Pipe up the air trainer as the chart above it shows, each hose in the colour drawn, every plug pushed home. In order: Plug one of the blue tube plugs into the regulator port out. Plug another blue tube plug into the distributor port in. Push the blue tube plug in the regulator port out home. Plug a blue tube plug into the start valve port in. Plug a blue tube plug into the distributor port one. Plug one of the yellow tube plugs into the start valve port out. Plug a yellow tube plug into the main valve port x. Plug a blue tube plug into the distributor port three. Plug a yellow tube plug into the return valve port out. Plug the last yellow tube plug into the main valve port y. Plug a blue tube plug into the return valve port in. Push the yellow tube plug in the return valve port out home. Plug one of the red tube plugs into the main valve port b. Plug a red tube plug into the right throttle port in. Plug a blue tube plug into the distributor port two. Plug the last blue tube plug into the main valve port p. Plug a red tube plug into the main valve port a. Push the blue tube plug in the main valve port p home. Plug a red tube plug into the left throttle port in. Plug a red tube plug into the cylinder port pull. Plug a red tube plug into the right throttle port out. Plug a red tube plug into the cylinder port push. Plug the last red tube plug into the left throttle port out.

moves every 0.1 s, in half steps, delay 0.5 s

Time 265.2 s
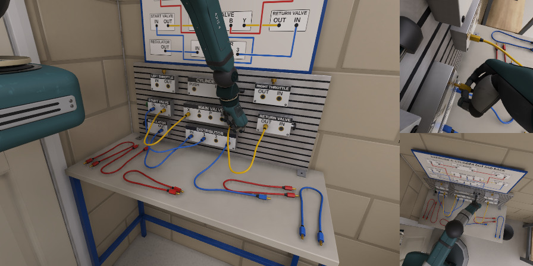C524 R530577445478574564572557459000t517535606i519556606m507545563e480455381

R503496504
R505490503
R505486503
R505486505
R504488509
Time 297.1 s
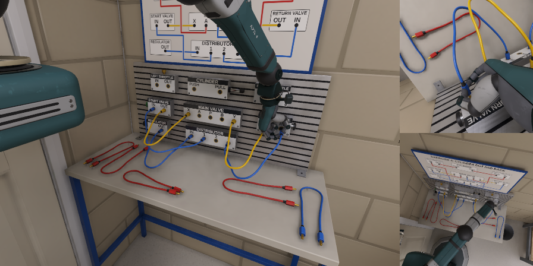C524 R575576425578561512438577516001t519535606i519557608m507545562e493472374

hold
hold
R505502503
R502502500
R501502494
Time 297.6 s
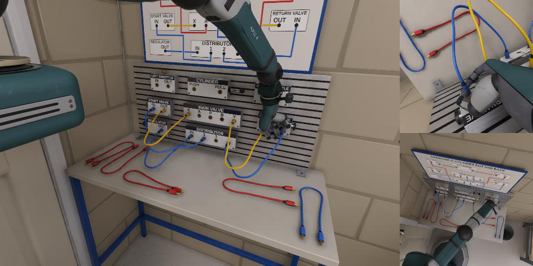C524 R575576426578561512438577515001t520535606i519557608m506545562e492474375

R500502488
R497502484
R497500484
R500500490
hold
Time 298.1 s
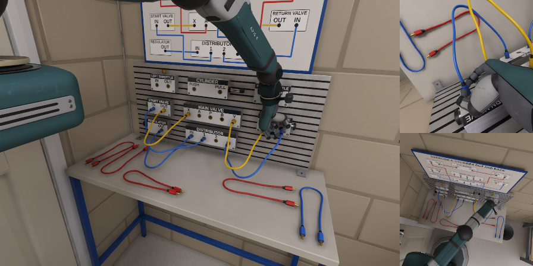C524 R575576427578561512438577515001t520535606i519557608m506545562e492473375

hold
hold
hold
R500498502498500502500
R500494508495500507500
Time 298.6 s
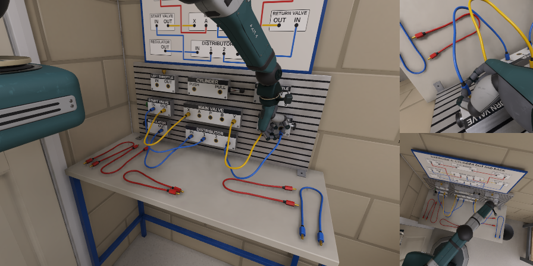C524 R574576425578561512438577516001t520535606i519557608m507545562e492471374

R500494510
R502496510t501519489i504482488
R504500507t501521488i504480487
R504500507t501519489i504482488
R504502507t501521487i505480486
R504500507
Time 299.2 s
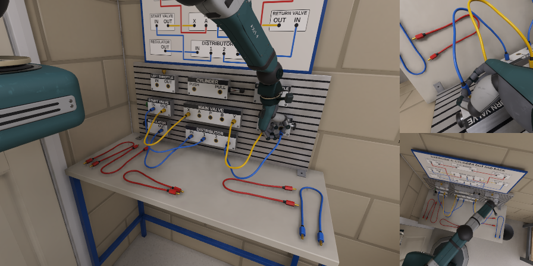C524 R574575425576564510436575514001t520535606i519557608m506545562e492473374

hold
hold
R503498505500500500500
R504494507
R506494511500500500500
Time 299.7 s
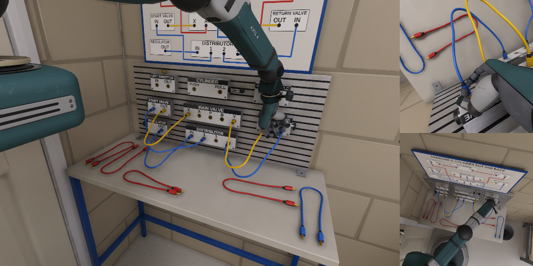C524 R575575427576564510435575514001t520535606i518557608m506545562e492475375

R509494515
R509494516502500498500
R510496518
R510496520
R511496522
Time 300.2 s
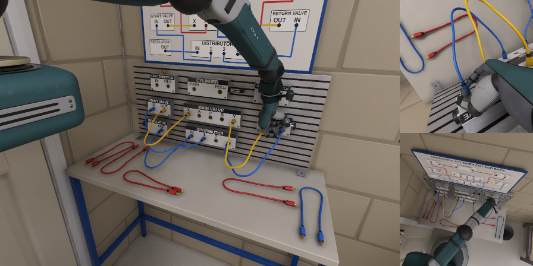C524 R575575427576565511435575513001t520535606i518557608m506545562e492476375

R513498524
R514498522
R512498518
hold
hold
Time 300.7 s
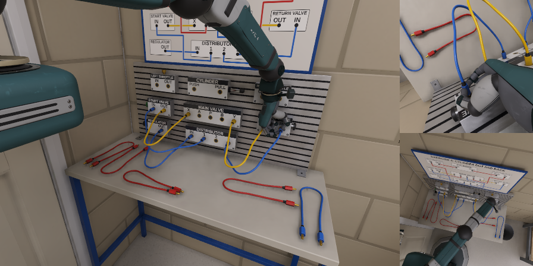C524 R575574429575565512434574511000t521536606i518557608m506544561e492479376

hold
hold
R510500508
R507500503
R506502499
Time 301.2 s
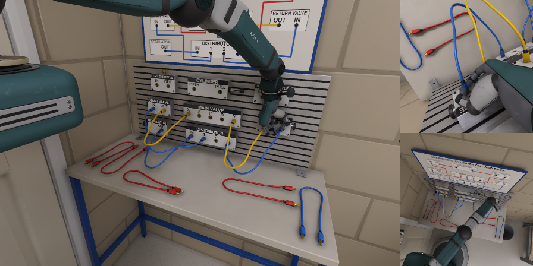C524 R575574431575566511433574511000t524537606i518558608m506544560e492482376

R503502493
R502502489
R499504486
R498504480
R496504478502502498500
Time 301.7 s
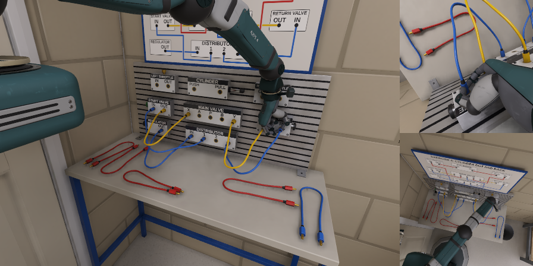C524 R575574431575565512434574511000t524537606i518557609m506544560e492480376

R496504480
R496504482
R496504482
hold
hold
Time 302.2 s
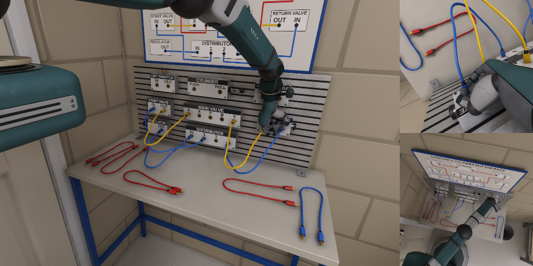C524 R575574430576564511435575513000t521536607i518558609m507544560e492477376

R501504496
R505502505
R506500511
R505500513
hold
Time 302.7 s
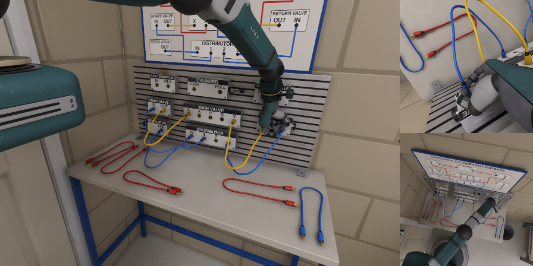C524 R575574428576564510435575513000t520537607i518558609m507545562e492475375

R505500507
R502502502
R500502498
R501502496
hold
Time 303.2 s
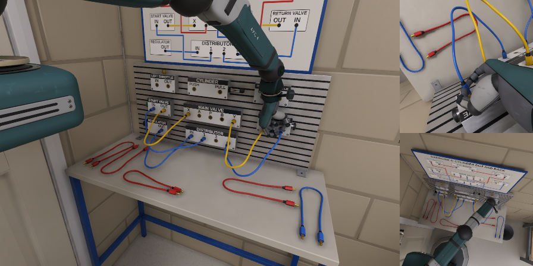C524 R575575428576564511435575513000t521537606i518558609m506545562e492477375

hold
R502502498504492491500
R500500498506482480500
R500500498507476476500
R500498500505476475500
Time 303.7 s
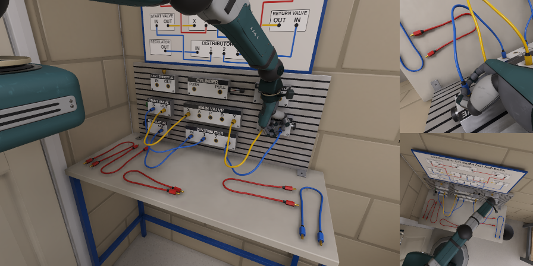C524 R575574428576564511435575513000t521537606i518558609m506545561e492476375

R501496504504482481500
R503496505502490489500
R506496509
R509496513501498496500
R509496515
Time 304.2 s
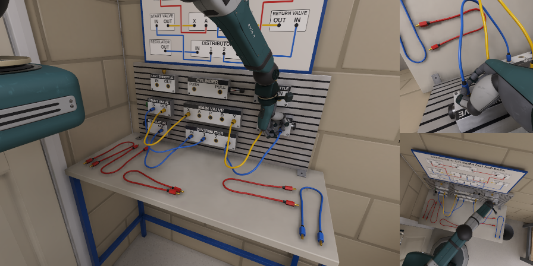C524 R575574429581552525445583507000t522537606i518558609m507545561e491469375

R512496518
R512496520
R513496522504502497500
R512496520
hold
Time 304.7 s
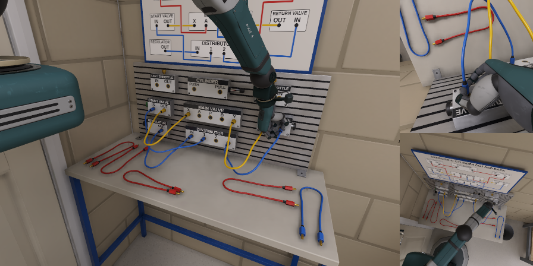C524 R575574430582549529447585504000t523537606i518558609m506545562e491468375

R511496516
hold
R513498514
R513498514
R513498512505506495500
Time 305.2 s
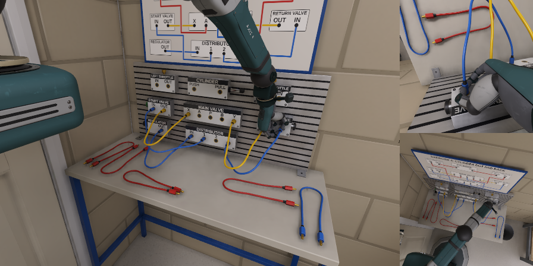C524 R575574431581550530447585503000t524537606i518558609m506544560e491470375

R498504509498500500500 B500500500
hold
R499504506
R501504506
R499504506
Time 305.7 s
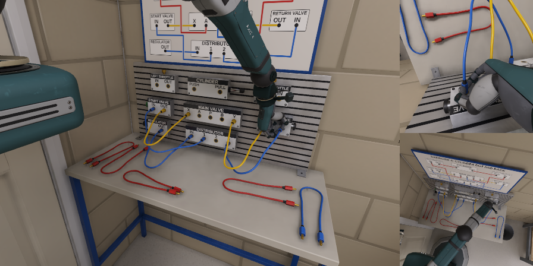C524 R575574431581550531447585502000t526537606i518557609m506544559e491470376

Rt497513493i503486492m500501501
R496504503t499502499i500497499m500500501
R496504499t500498500i500502500m500500501
R498504498504506497500t499496500i499504500m501500501
R499506494t498500499i500501500m501501501
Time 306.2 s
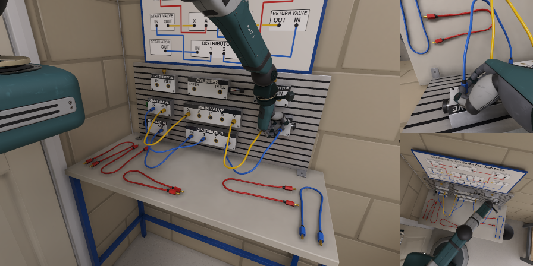C524 R575574432579552532445584499000t527537606i518557609m506544559e491470376

R503512485t499499499i499503500m501501501
R505516475504510499500t497495499i499507499m501501507
R507520462504512499500t494495500m501502512
R503520455t493496500i499507499m500502518
R496520448502506498500t494498500m499505521
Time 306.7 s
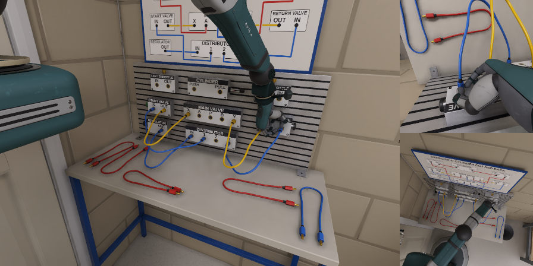C524 R573572433579551533446584499002t527533607i518559609m505542556e490468376

R495514452502506498500t496498500i499504499m499506518
R493506454i500502500m499505513
R484500450i500499500m499506509
R478494453502502498500m499505507
R484484458502504498500
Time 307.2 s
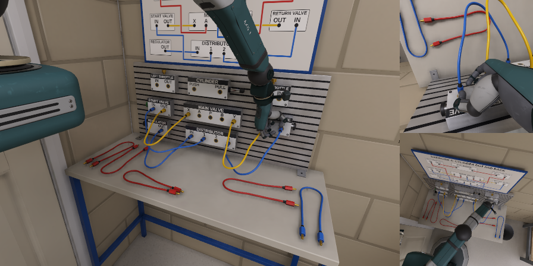C524 R571574428580551530446584502010t520529606i517567608m507541569e491465375

R499474465500504500500
R514466469500506500500m500500499
R522464469500506500500m501497496
R522468475500506500500m501496493
R511482485
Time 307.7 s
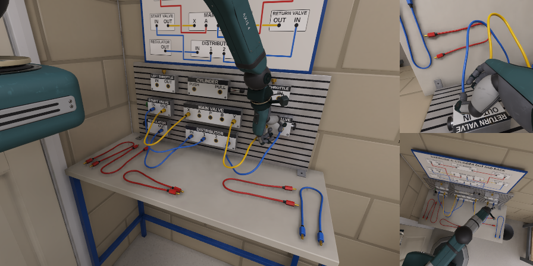C524 R567573418582550527447585505016t518527606i517567608m505549584e490456371

R505494495m500498496
Rm500499498
Rm500499498
Rm500499498
R500500500m500499498
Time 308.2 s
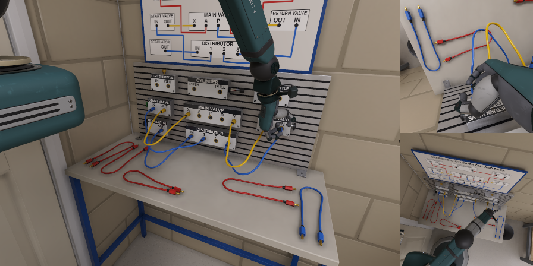C524 R571565411583550523447585507014t518527606i517567607m506545578e491451367

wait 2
R485468509504504499500
R472436522508508500500
R464436546513512502500
R467460568513512504500
R472484585513512505500
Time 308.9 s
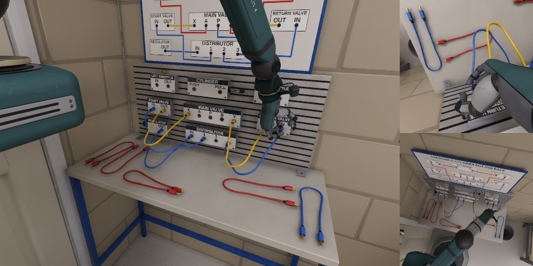C524 R571565411583550523447585507013t518527606i517567607m506544575e491451366

R474500587513512505500
R477522570511508504500
R485540548507504503500
R493556524502502502500
R498556509
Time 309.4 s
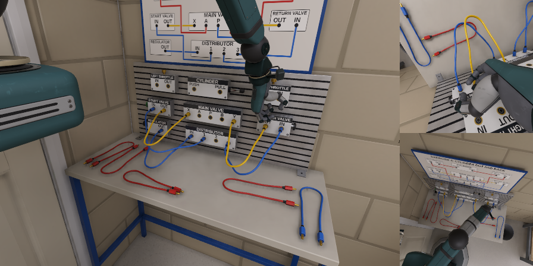C524 R564554424584550520447582520013t518527606i517567607m506543575e484443370

R496536501
R496514501
hold
R500500500
R500502500
